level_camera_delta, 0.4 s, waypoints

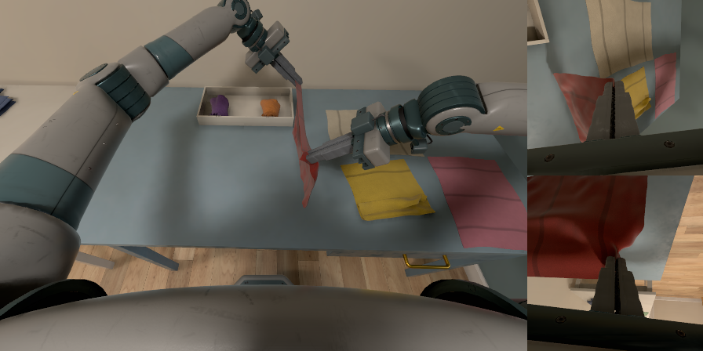R 121 417 314, -64 74 19, -29 0 -96, 3. L 107 418 613, 71 71 -1, 71 -71 -1, 2. Base. Head 0 58. Camera 1514, 0 85 53, 100 0 0

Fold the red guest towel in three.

R500500500500500500499 L500500500500500500503 B500500500 E501500
